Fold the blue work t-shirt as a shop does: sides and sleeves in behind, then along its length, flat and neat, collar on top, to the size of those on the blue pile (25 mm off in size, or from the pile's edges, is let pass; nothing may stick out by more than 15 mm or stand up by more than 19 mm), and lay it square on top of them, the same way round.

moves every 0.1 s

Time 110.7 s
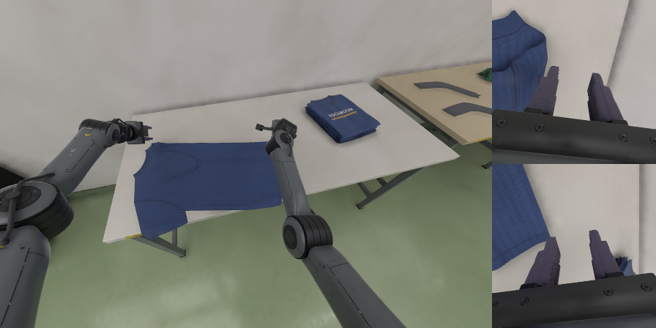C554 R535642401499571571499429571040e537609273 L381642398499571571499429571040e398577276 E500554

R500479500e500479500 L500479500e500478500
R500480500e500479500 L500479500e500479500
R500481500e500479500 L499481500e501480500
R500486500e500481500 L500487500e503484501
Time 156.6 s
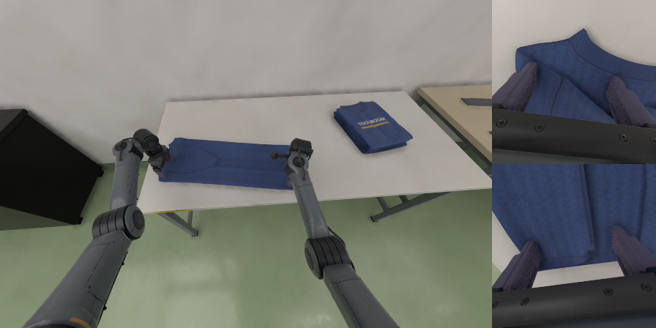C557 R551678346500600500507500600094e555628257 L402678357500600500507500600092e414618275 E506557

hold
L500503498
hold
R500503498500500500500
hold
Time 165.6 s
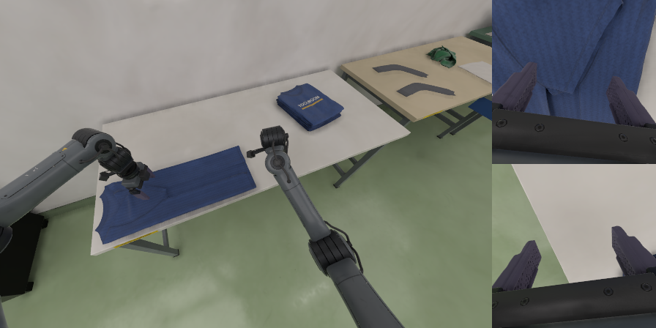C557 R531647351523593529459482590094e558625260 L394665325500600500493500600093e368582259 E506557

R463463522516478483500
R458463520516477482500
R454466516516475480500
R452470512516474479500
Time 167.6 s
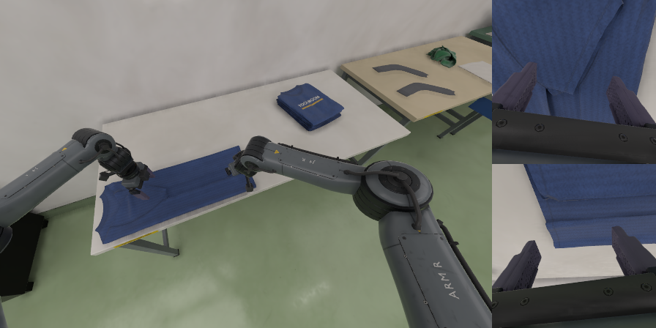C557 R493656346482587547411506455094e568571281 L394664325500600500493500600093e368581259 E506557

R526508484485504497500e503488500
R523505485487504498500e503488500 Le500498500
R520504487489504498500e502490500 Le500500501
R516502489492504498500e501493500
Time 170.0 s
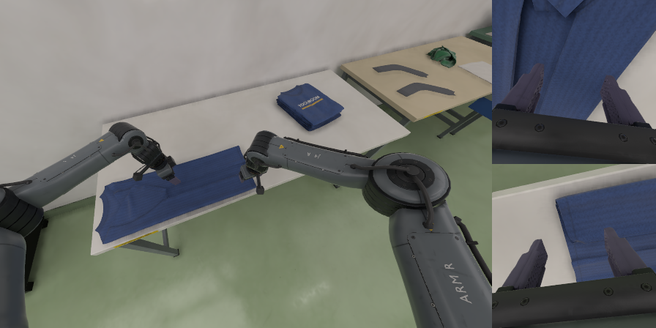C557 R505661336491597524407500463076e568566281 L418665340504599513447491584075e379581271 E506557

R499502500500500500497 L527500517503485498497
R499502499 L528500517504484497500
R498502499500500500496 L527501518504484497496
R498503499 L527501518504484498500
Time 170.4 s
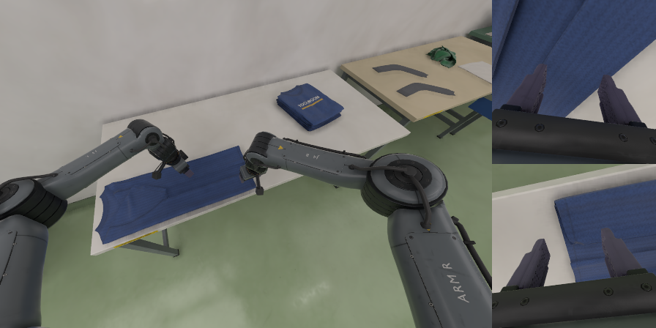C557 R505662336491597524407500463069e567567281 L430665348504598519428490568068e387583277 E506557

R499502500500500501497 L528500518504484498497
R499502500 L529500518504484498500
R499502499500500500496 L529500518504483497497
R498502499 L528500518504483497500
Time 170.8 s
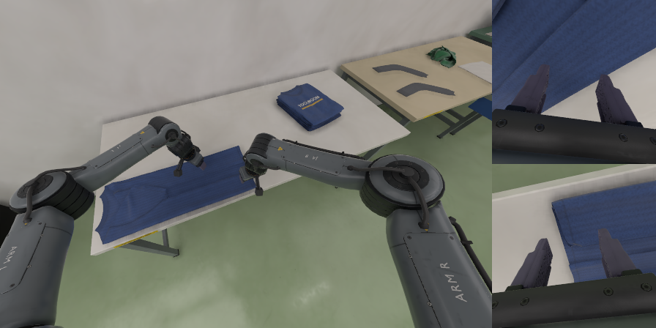C557 R504663336490597524407500462062e567568281 L444666357501597526411489545063e398586283 E506557

R498502500500500500497 L527501518504484498496
R499503500 L528501518504484498500
R499503499500500500497 L528500517504484498497
R499502499 L527500517504485498500
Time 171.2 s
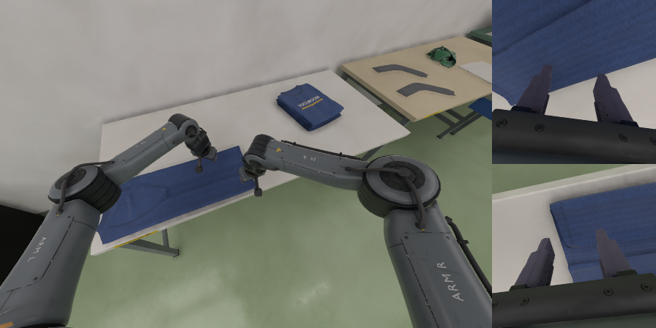C557 R503664336490597524407500462056e567569281 L456666365497595531403491520056e411588288 E506557

R498502500500500500497 L526500517504485498497e533500508
R499502500 L525500516504485498500e534498507
R499502499500500500497 L525499516504486498500
R499502499 L524500515504487498500
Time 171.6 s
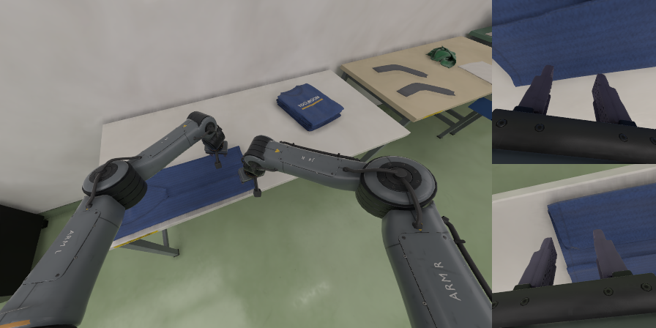C557 R502665335490597524407500462050e566569281 L467666372493593535400493497053e427588291 E506557

R499502499 L523501515504487498495
R499502500 L521500514503487498500
R499502500500500500496 L520500513503488498500
L518500512503490499500
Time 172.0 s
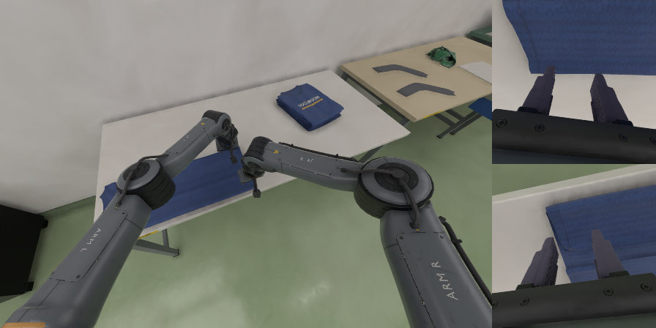C557 R502666335490597524407500463046e565570281 L477666378489592538403497478048e445587291 E506557

R499501499 L516498512503491499500
L515497511503492499496e550492489
R500501500 L514501507502493499500
R499501500 L510505503501494500500e503507498
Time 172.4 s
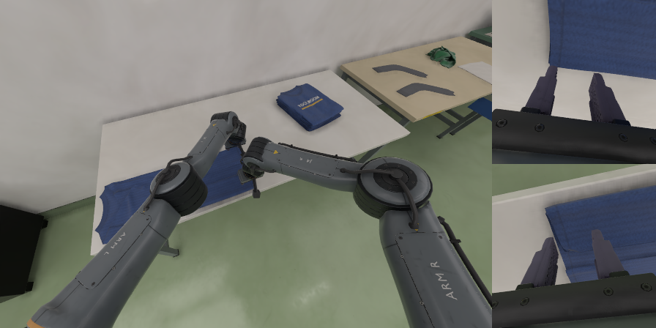C557 R502666335490597524407500463046e565570281 L484666382486591539406500466044e464584287 E506557

R498501499500500500497 L503502503500496500500e492509500
hold
hold
hold
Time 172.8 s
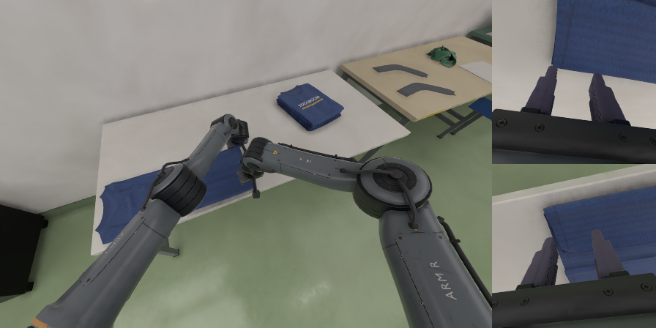C557 R502666335490597524407500463043e565570281 L485666383484591539407500462044e462586288 E506557

hold
R500500500
hold
hold
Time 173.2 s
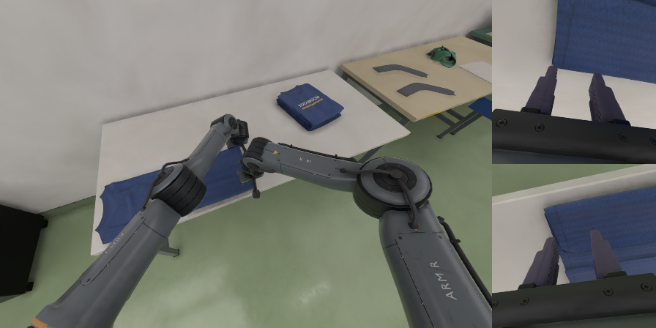C557 R502666335490597524407500463043e565570281 L485666383484591539407500463044e462586288 E506557

R501503500 L501503500
R501507501 L500506500501500500500e496507499
R501510501 L500509499e495510498
R501511500 L500510500e497509499
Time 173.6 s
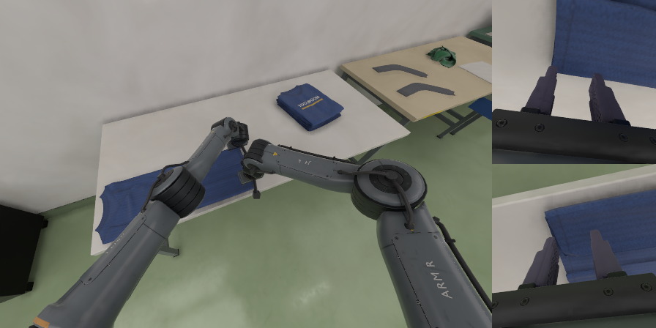C557 R502670335490597524407500462043e565572281 L485669383484590540407500462044e461589288 E506557

R501511500 L501511501501500501500e499510498
R502511501 L502511500e499510498
R501511501 L502510500e499508498
R500511501 L500509501e499507498
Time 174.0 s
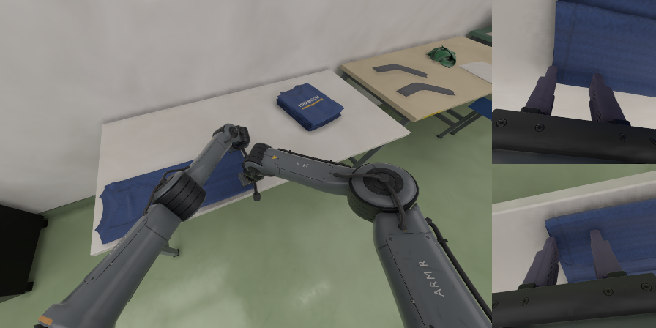C557 R503675336490597524407500463043e564575281 L486674383484590540407500462044e461593287 E506557

R500508501 L500509500e499507498
R501506500 L500507500e499505499
R501505500 L500505500e498506499
R500505500 L500504500e498505499
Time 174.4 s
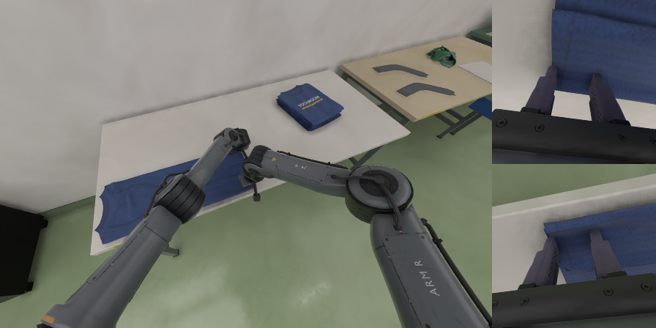C557 R503677336490597524407500462043e564576281 L485676383483590540407500462044e460595286 E506557

Le499503499
L500502500
hold
L500502499
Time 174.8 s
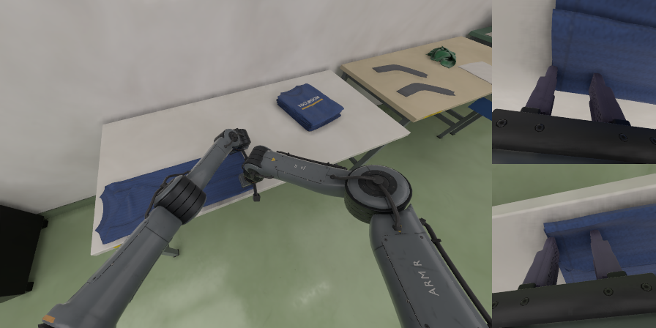C557 R503677336490597524407500463043e563577281 L486676383484590541407500463044e460596286 E506557

R500503499500500500490 L500502499500500500490
hold
hold
L499502498
hold
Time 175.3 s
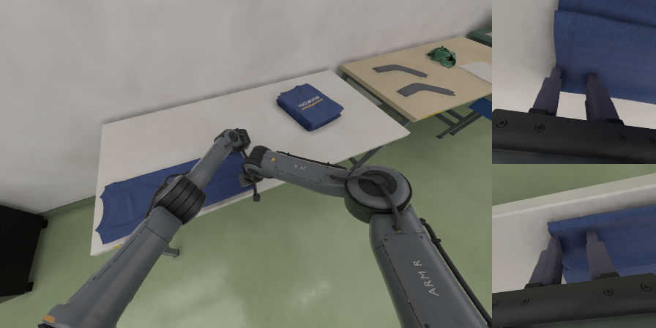C557 R503677336491597524407500462033e563577281 L486676384484590541407500463034e460596286 E506557

hold
hold
R500503499500500500490 L499502498500500500490
hold
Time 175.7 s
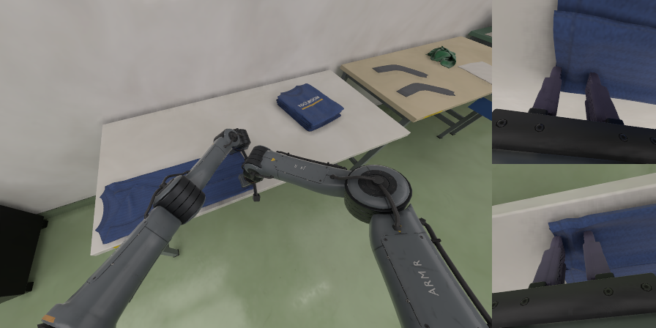C557 R503677336491597524407500462027e563577281 L486676384484590541407500462034e459596286 E506557

hold
hold
hold
hold
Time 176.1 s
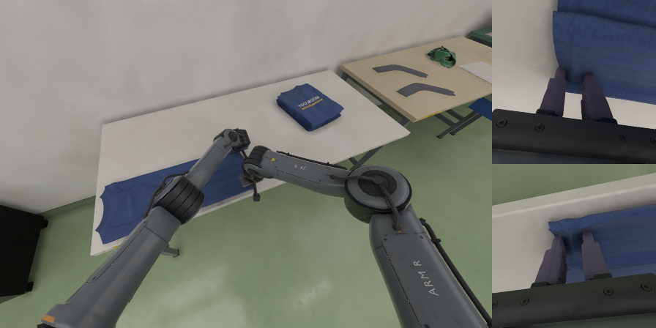C557 R503677336491597524407500462024e563577281 L486676383484590541407501462024e459596286 E506557

R500503498500500501490 L499502498499500500490
hold
L500502499
hold
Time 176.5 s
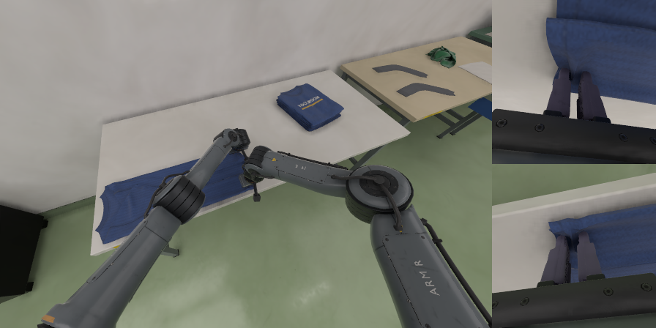C557 R503677336490596524407500462015e564577281 L485677384484590541407500462015e460596286 E506557

L500502498
hold
R500503498500500500492 L500502498500500501493
R500503498500500500492 L500502498500500501493
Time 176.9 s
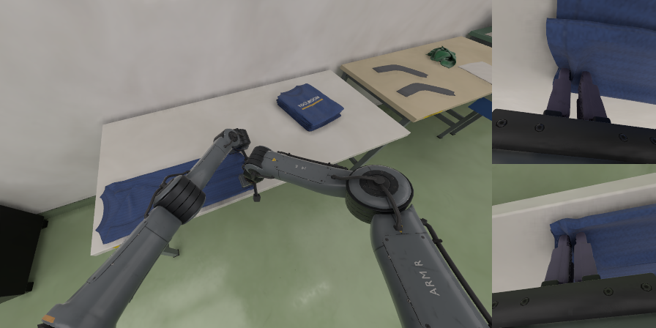C557 R503677336490596524407500462009e564577281 L485676383484590541407500462015e460596285 E506557

L500502499500500500493
hold
L500502498
hold
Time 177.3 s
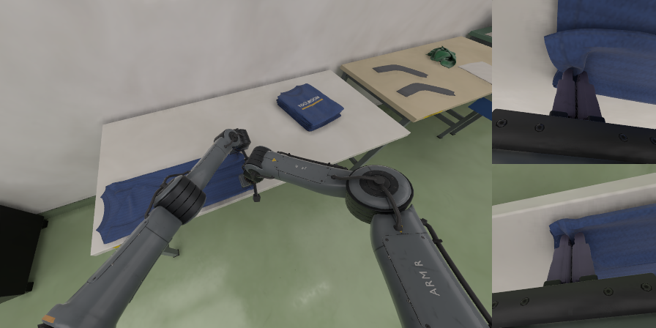C557 R503677336490596525407500462005e564577281 L486676384484590541407500462006e460596285 E506557

hold
hold
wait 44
R499498498 L499497498e493504501
R498492498 L497492498e485507502
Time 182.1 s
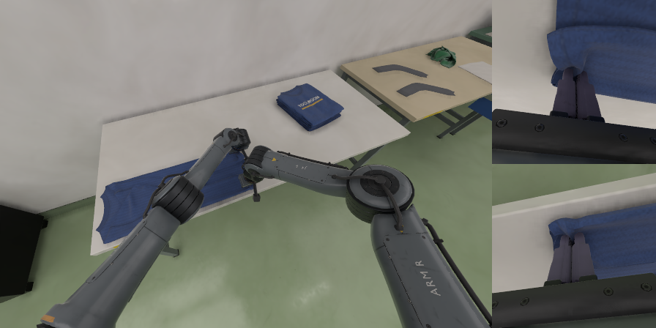C557 R502676336490596524407500462005e564576281 L485675383483590541407500462006e459596286 E506557

R496487498500500500495 L495488498500500500495e480509502
R496484499 L494484498e481507502
R495483498 L493482498e483504502
R493482497499500500500 L493482498e485504501
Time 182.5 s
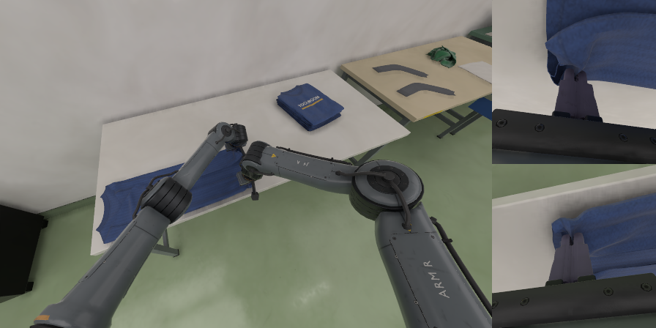C557 R500669335490596524407500462003e564573281 L483668382484590541407500463003e450600287 E506557

R492480497499500501500 L492482497e486503501
R491480496499500503500 L491481496
R491480496499500504500 L490480496
R490480496499500504500 L490481496
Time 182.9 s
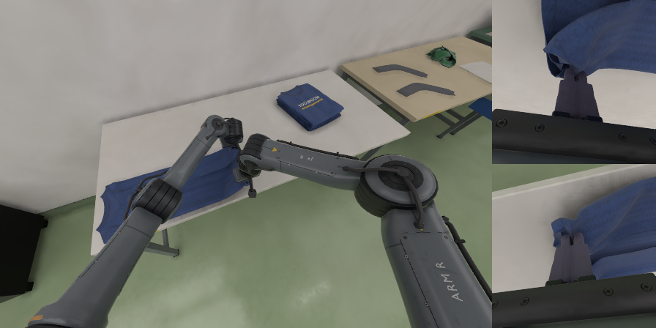C557 R496660333486596523407495463003e565568281 L479659381484590541407500463003e444601287 E506557

R488480495498500504500 L489481496
R488480495498500503500 L488481495
R488481495499500503500 L487481495
R487482495499500504500e500489499 L487482495
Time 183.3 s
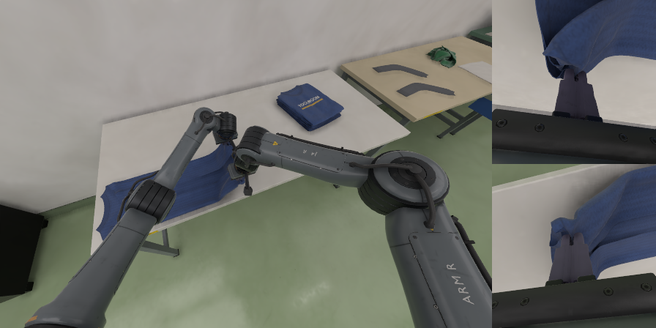C557 R491651331481596521408490463003e566565281 L473651379484590541407500463003e439603287 E506557

R487483495499500504500e499491499 L487483495e495498501
R487484495499499503500 L487485495e495498500
R488486495499500503500 L488485496e498501498
R488488495499500503500 L489489495e501507497
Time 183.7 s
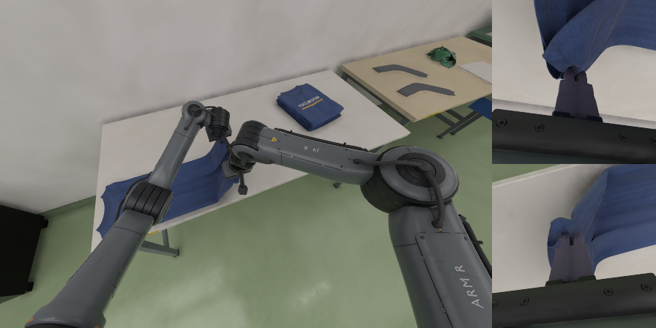C557 R485645329476595520408485463003e565562281 L468644376484590541407500463003e437604286 E506557

R490489495499500502500 L491490495e503507497
R492491496499500502500 L492492497e502505498
R495494499 L495495499e502502499
Le502501499
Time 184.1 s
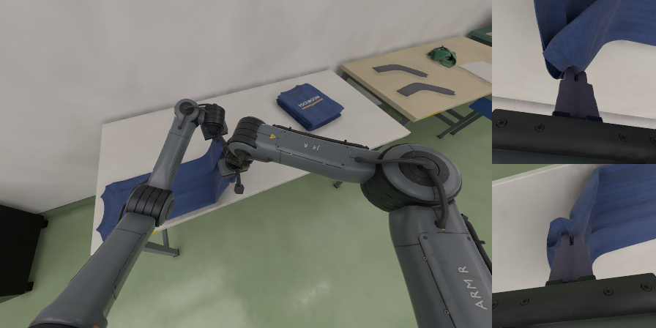C557 R482641328474595519409482463003e565560281 L465641375484590541407500462003e438605286 E506557

hold
hold
L500500500
hold
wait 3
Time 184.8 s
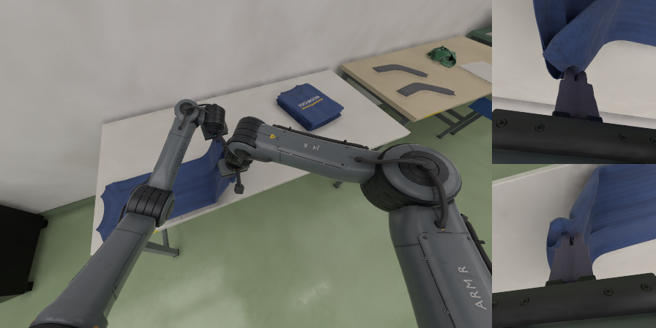C557 R482641328474595519409482463003e564560281 L465641375484590541407500462003e438606285 E506557

Le503510495
Le505517490
R500500499 Le504519489
Le502517490
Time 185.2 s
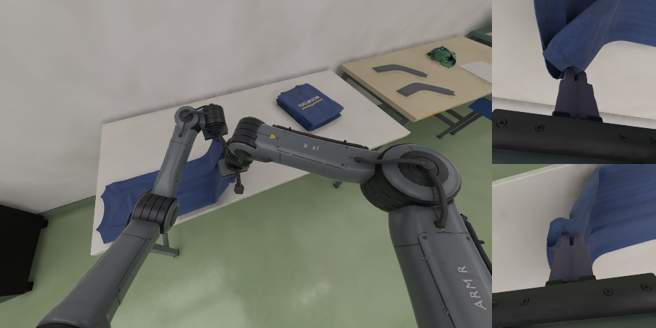C557 R482641327474595519409482463003e564560281 L465641375484590540407500462003e440611282 E506557

Le501515491
Le500513491
Le500512492
Le499510493
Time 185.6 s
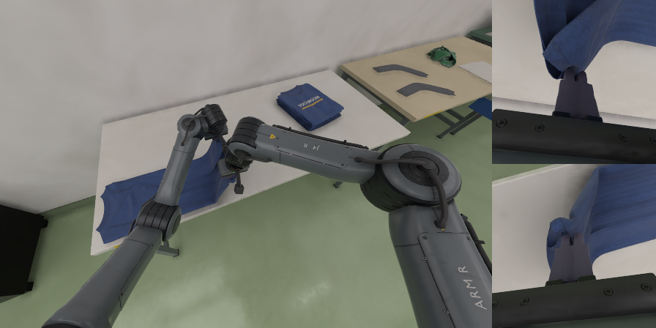C557 R482641327474595519409482463003e564560281 L465641375484590541407500462003e440617279 E506557

Le499509493
L500500500500500500500e499508494
Le499507495
hold
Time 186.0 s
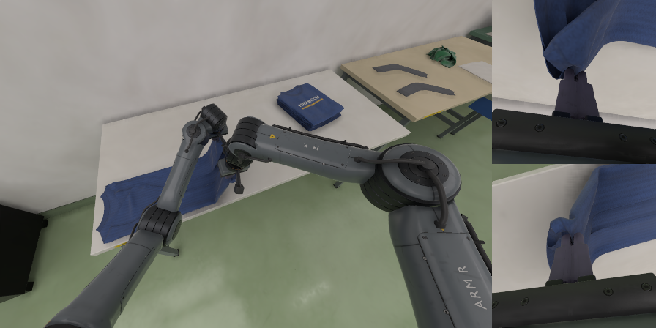C557 R482641327474595519409482463003e564560281 L465641375484590540407500463003e440621276 E506557

Le499504497
hold
R497496499 L497495498
R493490498500500501500 L493489497
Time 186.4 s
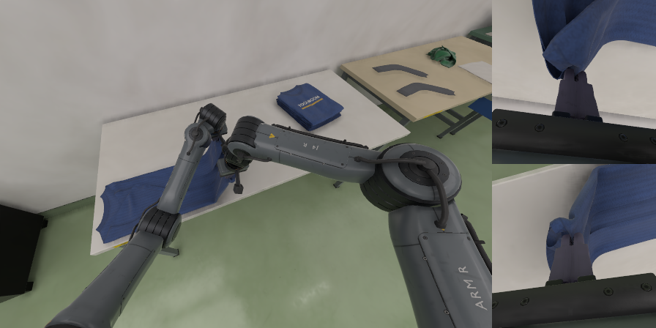C557 R482640327474595519409482463003e564560281 L464640375484590541407500463003e439622275 E506557

R490485496500500502500 L490486497
R489483495500500502500 L490484496501500500500
R488483495500500502500 L488482495
R486482494500500502500 L486482494500500501500e492501499
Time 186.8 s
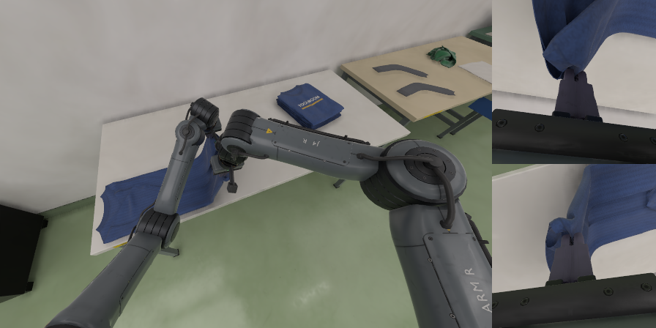C557 R477633325471594519409480463003e563557280 L459632373484589542407501463003e438622275 E506557

R484481493501500502500 L483482494500500501500e491501499
R483481493501500502500 L483482493501500501500
R481482492500500503500 L482482492
R480484492500501503500 L480484492
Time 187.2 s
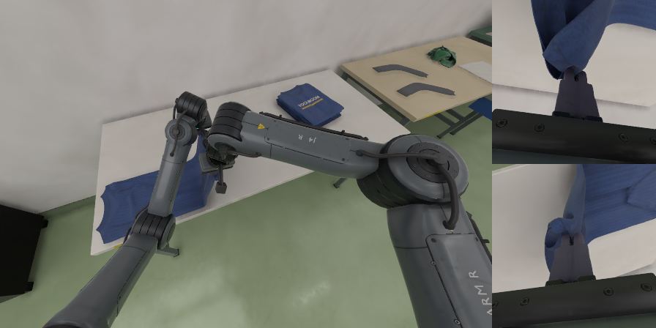C557 R469625322468592520410477463003e559554280 L451624369483589543407500463003e435623274 E506557

R480486492 L479486492501500500500
R479488491500500502500 L478488492
R477491491500500504500e490496499 L477491491501500500500
R477493491500500506500 L478493491501500500500
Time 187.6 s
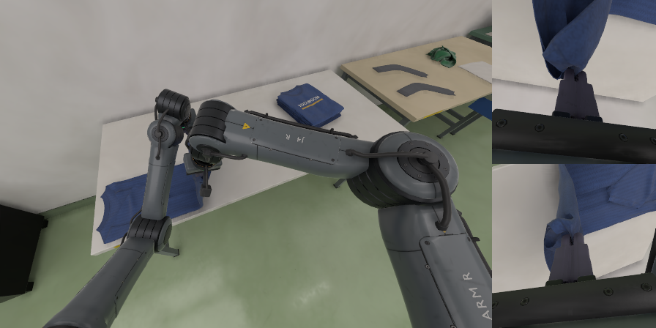C557 R460620318465591521411474464003e554552280 L443620366483588544407501463003e432625272 E506557

R477494490499500506500 L477495491502499499500
R476495490499501507500 L476495491
R476495490499501507500 L476496490501500498500
R477495491499500506500 L477496490502500498500
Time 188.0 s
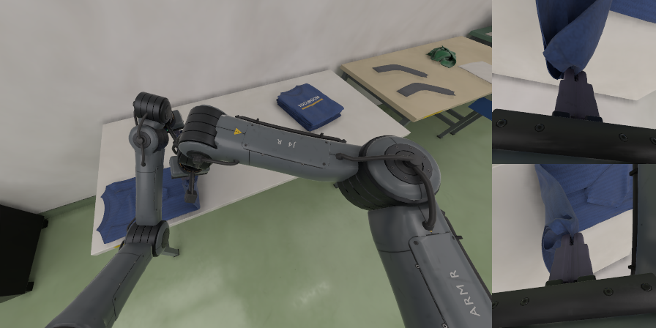C557 R449618314455587520414464465003e551555280 L431618361486588546407505463003e429629269 E506557

R478497491499500505500 L478497491502500499500
R478498491499500506500 L477497492501500499500
R479498492499501506500 L479498492501500499500
R480498492499501505500e491502499 L481499492501500499500
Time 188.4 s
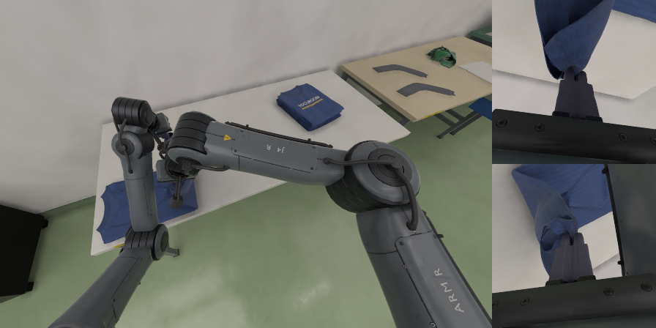C557 R439617310449584519417456466003e547557280 L422617358487587548407507463003e428631266 E506557

R483499492499500504500 L483499493501500499500
R485499494500500503500 L485499494501499499500
R490499497500500502500 L491500496
hold
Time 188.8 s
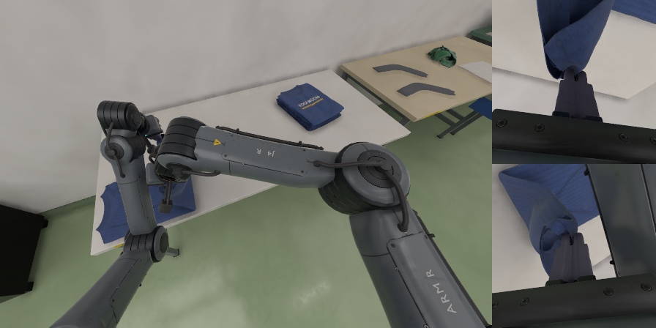C557 R434616308446582518418453467003e544558279 L416616355488586549408508462003e428633265 E506557

hold
hold
hold
hold
B500501500
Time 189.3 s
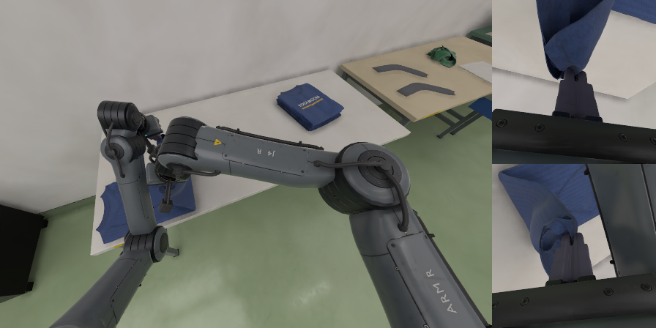C557 R434616308445582518418453467003e544558279 L416616355488586549408508462003e428633265 E506557

B496508500
B489520500
R497500498 B482533500
L494500498500501500500 B478542501
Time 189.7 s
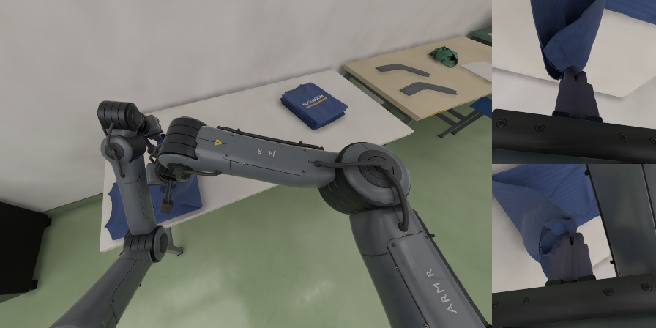C557 R434616308446582518418453466003e544558279 L417616356488586549408508462003e427633265 E506557

R497500499 B478543501
B482536500
B488523499
hold
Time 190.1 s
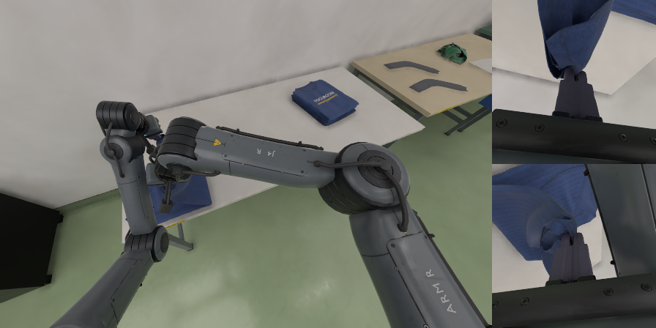C557 R433616308445582518418453467003e545558280 L416616355488586549407508463003e429632265 E506557

hold
hold
hold
hold
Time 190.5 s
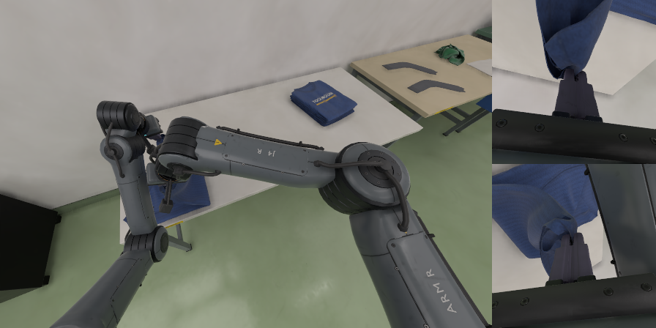C557 R434616308445582518418453467003e544558279 L416616356488586549408508463003e428633265 E506557

hold
hold
hold
hold
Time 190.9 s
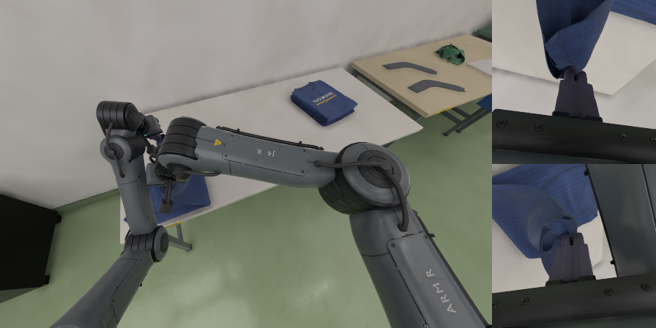C557 R434616308446582518418453467003e544558279 L416616356488586549407509463003e428633265 E506557

hold
hold
hold
L501500500
R501500501 L501500501 B500501500
